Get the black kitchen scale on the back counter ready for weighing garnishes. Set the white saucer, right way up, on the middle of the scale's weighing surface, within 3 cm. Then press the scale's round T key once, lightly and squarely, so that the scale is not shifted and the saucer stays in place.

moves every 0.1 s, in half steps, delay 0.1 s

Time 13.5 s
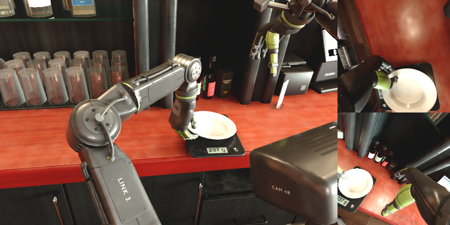C534 R566564415499600500487500599096t515488623i521606624m504606625r487607622l472604602e624558357 L522618413559574531566433535001t515457622i521441626m505441625r488441620l473443608e465573348

Lt500517501i500487499m500488499r500490500l499487501
L502496498t500518502m500488500r500489501l500489501
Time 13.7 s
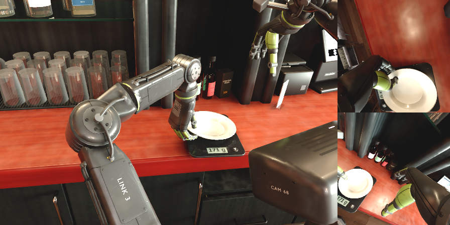C534 R566564415499600500487500599096t515488623i521606624m504606625r487607622l472604602e624558357 L522619413559574531566433535007t515460622i520439625m504438625r488438620l473439608e465573348

Lt500513502i501492501m500492501r500486501l500491500
Li500499501m499499501r499489501
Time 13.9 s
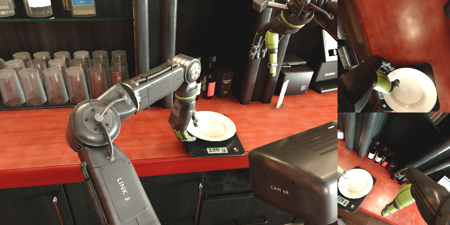C534 R566564415499600500487500599096t515488623i521606624m504606625r487607622l472604602e624558357 L522618413559574531566433535029t515473623i521429625m505429624r488429621l472430609e465573348

Lr499496501
Lr500505500
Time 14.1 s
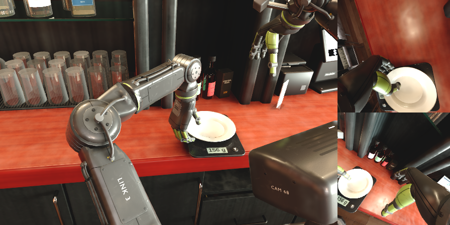C534 R566564415499600500487500599096t515488623i521606624m504606625r487607622l472604602e624558357 L522618413559574531566433535032t515476624i521429626m504429625r488422621l473428609e465573348

Lm500501500r500507500
Lr500506500
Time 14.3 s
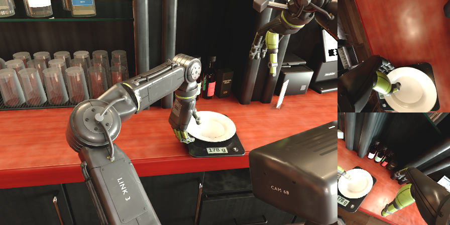C534 R566564415499600500487500599096t515488623i521606624m504606625r487607622l472604602e624558357 L522618413559574531566433535032t515476624i521430626m504429625r488426622l473428609e465573348

hold
Lr500501500
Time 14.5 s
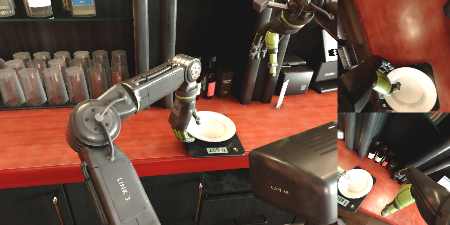C534 R566564415499600500487500599096t515488623i521606624m504606625r487607622l472604602e624558357 L522618413559574531566433535031t515476624i521430626m504430625r487429622l473428609e465573348

hold
hold
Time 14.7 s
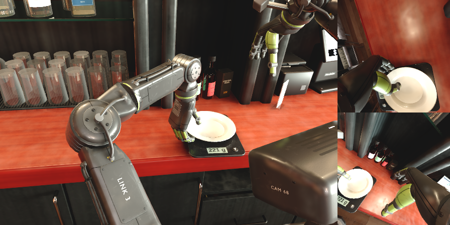C534 R566564415499600500487500599096t515488623i521606624m504606625r487607622l472604602e624558357 L522618413559574531566433535031t515476624i521430626m504430625r487429622l473428609e465573348

L500498498
L498500498
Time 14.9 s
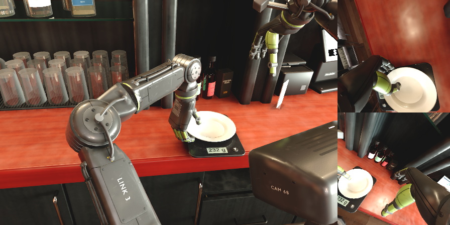C534 R566564415499600500487500599096t515488623i521606624m504606625r487607622l472604602e624558357 L522618413559574531566433535031t515476624i521430626m504430625r487429622l473428609e465573348

hold
hold
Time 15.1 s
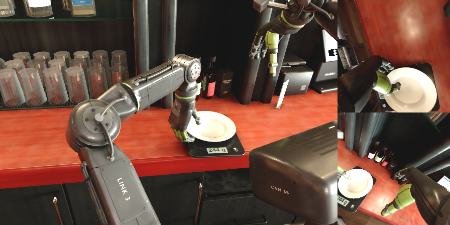C534 R566564415499600500487500599096t515488623i521606624m504606625r487607622l472604602e624558357 L522618413559574531566433535031t515476624i521430626m504430625r487429622l473428609e465573348

hold
Rt505503501i500503499
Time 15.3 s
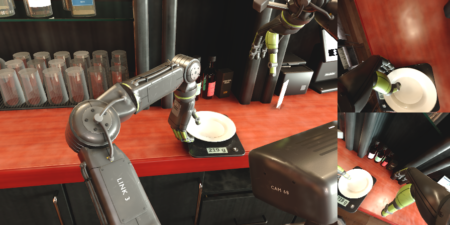C534 R566564415499600500487500599096t515488623i521606624m504606625r487607622l472604602e624558357 L522619413559574531566433535031t515476624i521430626m504430625r487429622l473428609e465573348

Rt534524502i501513494m500508499r500503499
Rt557554489i503522488m500522494r499512496l498504497
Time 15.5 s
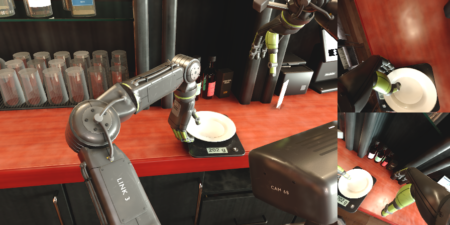C534 R566564415499600500487500599096t518490624i521607624m504607625r487607622l472604602e624558357 L522619413559574531566433535031t515476624i521430626m504430625r487429622l473428609e465573348

Rt553580469i505532477m500535486r497525488l494507495
Rt515588454i504524481m500532484r496528484l491513489
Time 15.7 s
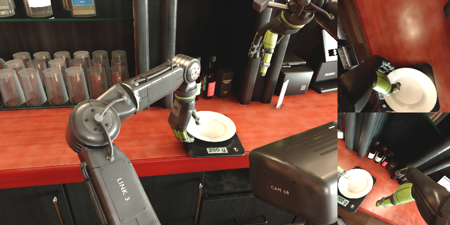C534 R566564415499600500487500599084t562522620i523621617m504622622r487615619l471605602e624558357 L522619413559574531566433535031t515476624i521430626m504430625r487429622l473428609e465573348

Rt485566461m501521486r497519486l490516486
Ri501504495m501512489r498510491l494511489
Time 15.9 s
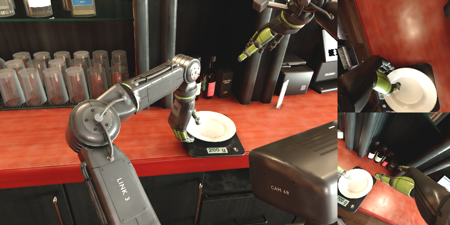C534 R566564415499600500487500599046t577580589i526639602m504644611r484635608l466612597e624558357 L522619413559574531566433535031t515476624i521430626m504430625r487429622l473428609e465573348

Rt490510495i499498502m500505495
Rt497495505i494477518m499481513r500493506l499501499
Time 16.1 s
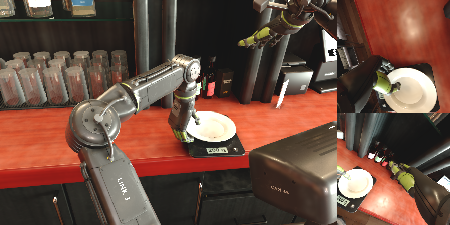C534 R566564415499600500487500599030t560601576i526641600m505651605r483639603l462618591e624558357 L522619413559574531566433535031t515476624i521430626m504430625r487429622l473428609e465573348

Rt494480512i491444528m499431520r502453519l501480511
Rt483467511i492421521m501401488r505412500l509440509
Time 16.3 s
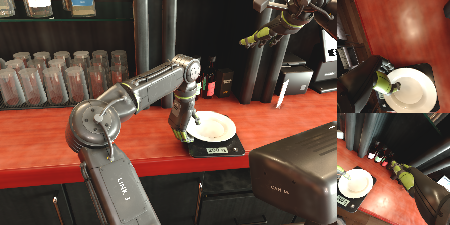C534 R566564415499600500487500599021t559597581i522628612m504639614r483635607l461618591e624558357 L522619413559574531566433535031t515476624i521430626m504430625r487429622l473428609e465573348

Rt471458501i497431506m502419459r506414461l515424480
Rt472463493i500460497m502461456r505450446l513445459
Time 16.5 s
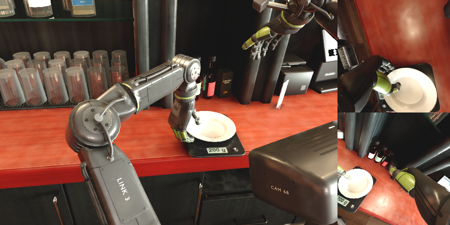C534 R566564415499600500487500599000t547577589i516575629m504563612r486569616l467576605e624558357 L522619413559574531566433535031t515476624i521430626m504430625r487429622l473428609e465573348

Rm501491478l509480461
Rt491489497
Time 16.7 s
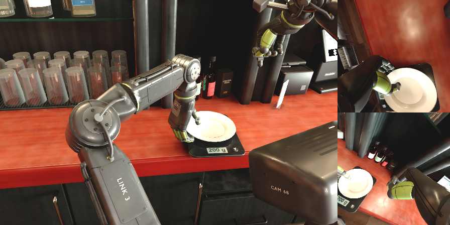C534 R566564415499600500487500599000t530552584i517551625m506544581r490540573l476539570e624558357 L522619413559574531566433535031t515476624i521430626m504430625r487429622l473428609e465573348

Rt495497498i501497499m500500495r500500497l501500494
R499502494502498502500t498498499r500500499 L498498496
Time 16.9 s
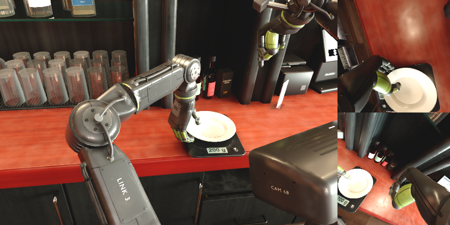C534 R566564415499600500487500599000t525546583i517551625m506544579r490540567l478539562e624558357 L522619413559574531566433535031t515476624i521430626m504430625r487429622l473428609e465573348

R497508488502492504500 L493496493502500498500
R491522477505484505500t498499498 L482494488503500496500
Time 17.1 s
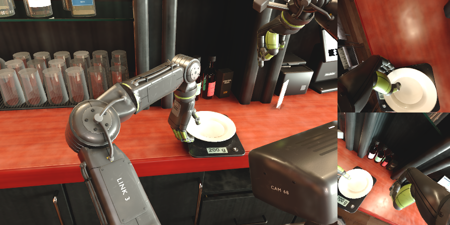C534 R566565414499600501485499599000t523545582i518548625m506544575r490540567l478538560e626559357 L521619413559574531566433535031t515476624i521430626m504430625r487429622l473428609e464573347

R483538464509478507500 L471490481503500494500
R478554454509476509500 L461482475503500494500
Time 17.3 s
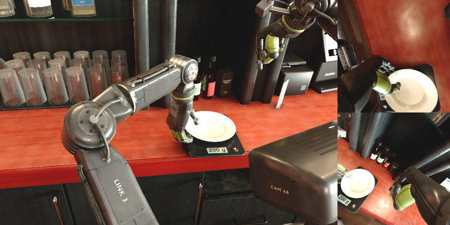C534 R565568412496600503478496598000t522544581i518548624m506544575r490540567l478538560e632561358 L519618412561573532564431534031t515476624i521430626m504430625r487429622l473428609e460574345

R475568449509474509500 L450470468503500494500
R476578451509474509500 L445462467503500494500t500512500i500489500m500488500r500488500l500490500
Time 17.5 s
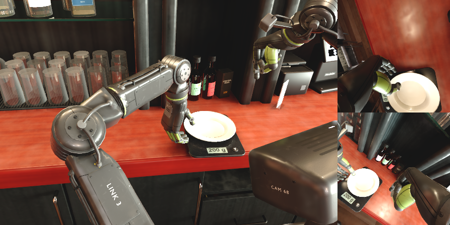C534 R562575407493600506470492595000t521545580i518548624m506544575r490540567l478538560e639564358 L514616409563571533562429533031t515476624i521430626m504430625r487429622l473428609e455575340

R478584456509474509500e555536505 L445458467503500494500t500521500i500480500m500481500r500484501l500482500
R481586464509474509500 L450452468503500494500m500481500r500484500
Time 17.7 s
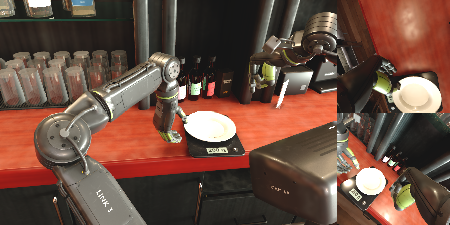C534 R559581403490599509463488592000t521545580i518548624m506544575r490540567l478538560e642566359 L510613406564569534561428532035t515478624i521428626m504428626r487427622l472425609e452575338

R486588468509474509500 L456448469503500494500r500489499e475498461
R491588475509474509500 L462448472503500494500r500494499l500497499e479496464
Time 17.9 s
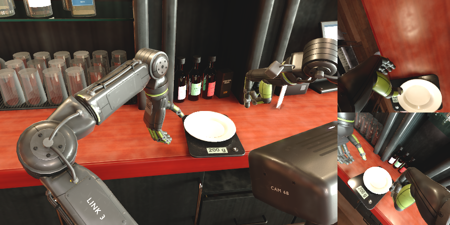C534 R556593399485598512453482586000t521545580i518548624m506544575r490540567l478538560e650573360 L503606402566566535559425531069t515495624i521411626m504411626r487413622l472410609e447576331

R496584482509474509500 L466452474503500494500m500499500
R499572488509474509500 L475462479503500494500l500498499
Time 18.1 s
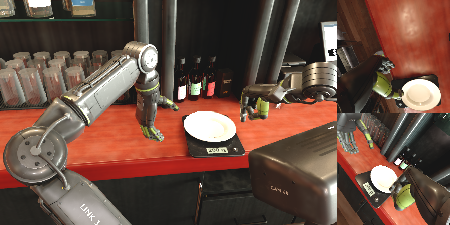C534 R555603396480597514445477581000t521545580i518548624m506544575r490540567l478538560e654578362 L498601399568564536557423530072t515497624i521410626m504409626r487409621l472409608e445576328

R501558492509474509500 L484474486
R501542494507476509500 L493486493502500498500
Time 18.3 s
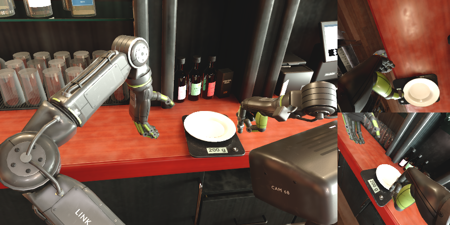C534 R555611395476596515438473574000t521545580i518548624m506544575r490540567l478538560e658584363 L496597397569562537555422529073t515497624i521410626m504409626r487409621l472408608e444576326

R504526498505482507500
R502512498504490503500 Ll500501500
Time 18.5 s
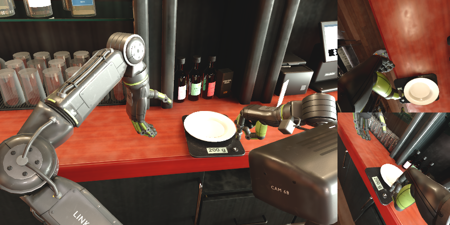C534 R555615395471595515433469568000t521545580i518548624m506544575r490540567l478538560e661588363 L495596397570561537554421529073t515497624i521410626m504409626r487409621l472407608e443576326

R502504498502496502500
Ll500501501
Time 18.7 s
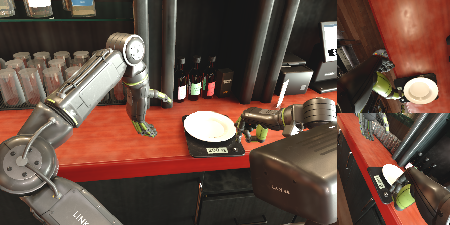C534 R555616395470594516432467565000t521545580i518548624m506544575r490540567l478538560e662589363 L496596397570561537554421529073t515497624i521410626m504409626r487409621l472408608e443576326

R500498498
hold
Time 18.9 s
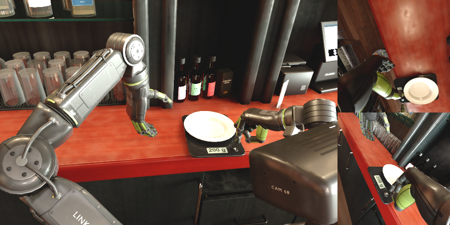C534 R555616395470594516432467565000t521545580i518548624m506544575r490540567l478538560e662589363 L495596397570561537554421529073t515497624i521410626m504409626r487409621l472408608e443576326

R500500498 Ll500499500
R502504498
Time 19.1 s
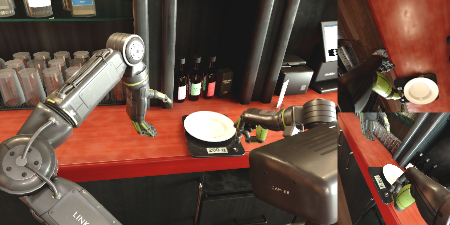C534 R555616395470594516432467565000t521545580i518548624m506544575r490540567l478538560e662589363 L495596397570561537554421529073t515497624i521410626m504409626r487409621l472409608e443576326

R501508496
R500508496
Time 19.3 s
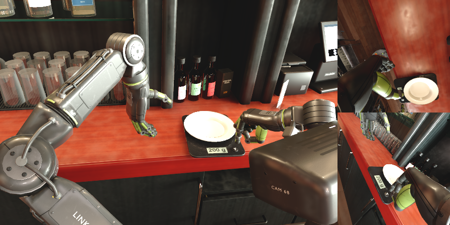C534 R555617395470594516432467565000t521545580i518548624m506544575r490540567l478538560e662590363 L495596397570561537554421529073t515497624i521410626m504409626r487409621l472408608e443576326

R500508496
R500510498
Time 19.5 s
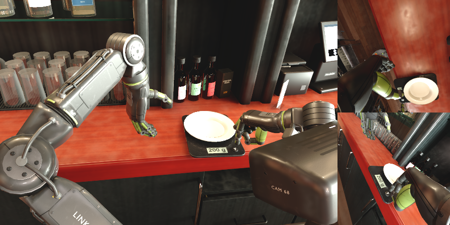C534 R555618395470594516432467565000t521545580i518548624m506544575r490540567l478538560e662590363 L495596397570561537554421529073t515497624i521410626m504409626r487409621l472408608e443576326

R502510498
R501508496e500498498
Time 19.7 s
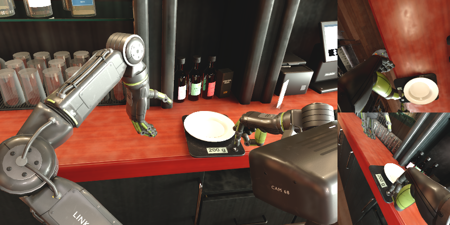C534 R554619395470594516432467565000t521545580i518548624m506544575r490540567l478538560e662590364 L495596397570561537554421529073t515497624i521410626m504409626r487409621l472408608e443576326

R501506496e500496496
R500504498
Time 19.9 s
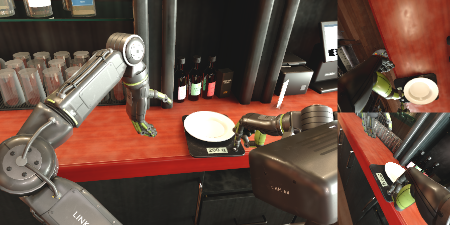C534 R555620395470594516432467565000t521545580i518548624m506544575r490540567l478538560e662590363 L495596397570561537554421529073t515497624i521410626m504409626r487409621l472408608e443576326

R500502498
R500502498 L500496498
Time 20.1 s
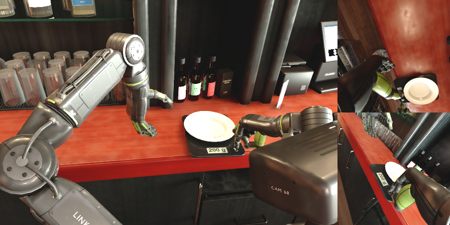C534 R554621395470594516432467565000t521545580i518548624m506544575r490540567l478538560e662590363 L495596397570561537554421529073t515497624i521410626m504409626r487409621l472408608e443576326

R502502498
R502502498
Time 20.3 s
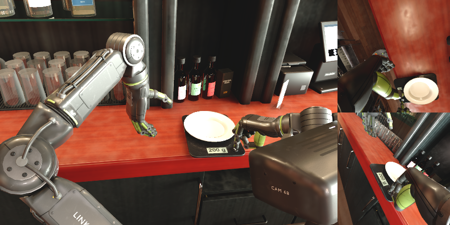C534 R554621395470594516432467565000t521545580i518548624m506544575r490540567l478538560e662590364 L495596397570561537554421529073t515497624i521410626m504409626r487409621l472408608e443576326

R502502498
R502504498
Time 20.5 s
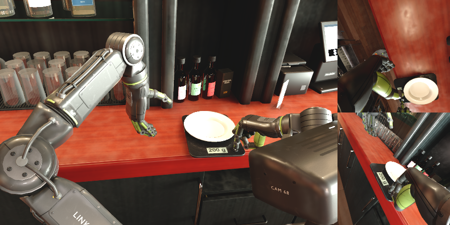C534 R554622395470594516432467565000t521545580i518548624m506544575r490540567l478538560e662590364 L495596397570561537554421529073t515497624i521410626m504409626r487409621l472408608e443576326

hold
R500502498
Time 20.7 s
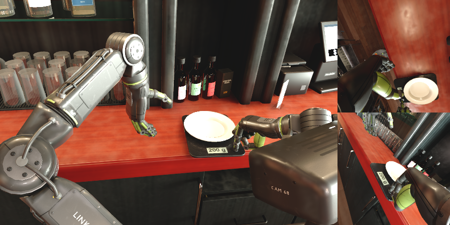C534 R555622395470594516432467565000t521545580i518548624m506544575r490540567l478538560e662591364 L495596397570561537554421529073t515497624i521410626m504409626r487409621l472408608e443576326

R500502498
R502502498
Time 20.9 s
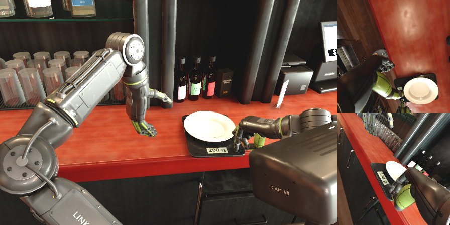C534 R554622395470594516432467565000t521545580i518548624m506544575r490540567l478538560e662591364 L495596397570561537554421529073t515497624i521410626m504409626r487409621l472408608e443576326

R502502498
R502504498i499501500
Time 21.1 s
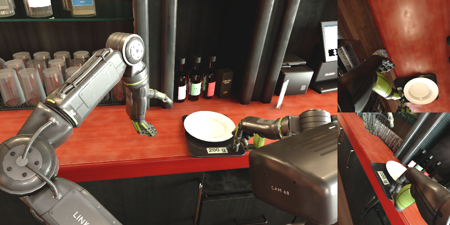C534 R554623395470594516432467565000t521545580i518548625m506544575r490540567l478538560e662591364 L495596397570561537554421529073t515497624i521410626m504409626r487409621l472408608e443576326

R502504498 L502498498
R502504498
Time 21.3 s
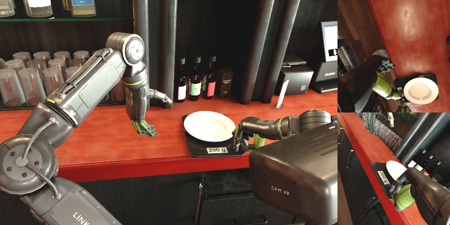C534 R554623395469594516432467565000t521545580i517548624m506544575r490540567l478538560e662591364 L495596397570561537554421529073t515497624i521410626m504409626r487409621l472408608e443576326

R502498498i499503501
hold
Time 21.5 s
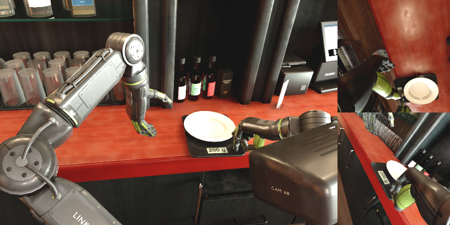C534 R554623395469594516432467565000t521545580i517549625m506544575r490540567l478538560e662591364 L495596397570561537554421529073t515497624i521410626m504409626r487409621l472408608e443576326

hold
Ri500501500
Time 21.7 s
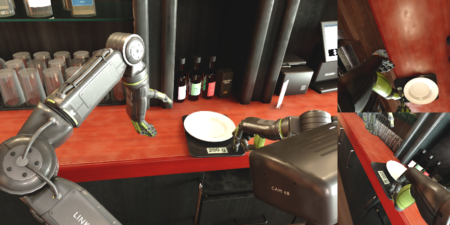C534 R555623395469594516432467565000t521545580i517550625m506544575r490540567l478538560e662591364 L495596397570561537554421529073t515497624i521410626m504409626r487409621l472408608e443576326

Ri499500500
hold
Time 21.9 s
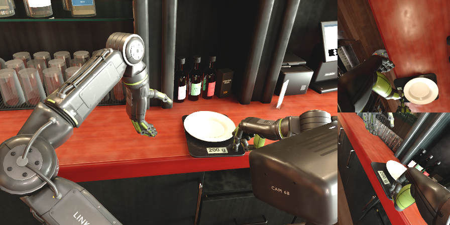C534 R555623395470594516432467565000t521545580i517551625m506544575r490540567l478538560e662591364 L495596397570561537554421529073t515497624i521410626m504409626r487409621l472408608e443576326

R500496498i501495498
R500484498
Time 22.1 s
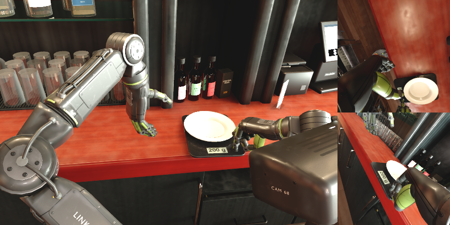C534 R555623395470594516432467565000t521545580i517550625m506544575r490540567l478538560e662591364 L495596397570561537554421529073t515497624i521410626m504409626r487409621l472408608e443576326

R500470498i501495498
R501450496i500500501
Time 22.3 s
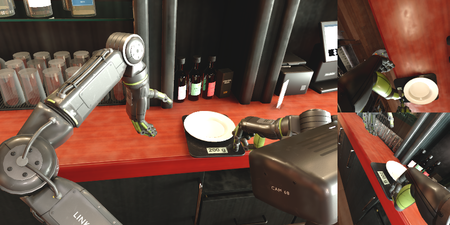C534 R554622395470594516432467565000t521545580i517547624m506544575r490540567l478538560e662591364 L495596397570561537554421529073t515497624i521410626m504409626r487409621l472408608e443576326

R505434493i500502501
R511424489
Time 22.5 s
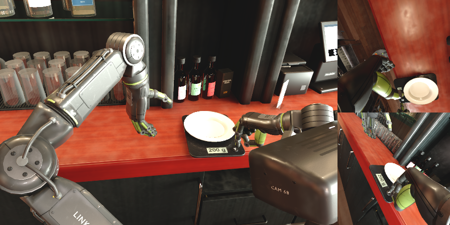C534 R555615395470594516432467565000t521545580i518546624m506544575r490540567l478538560e661588362 L495596397570561537554421529073t515497624i521410626m504409626r487409621l472408608e443576326

R514422484
R516428482e501476480
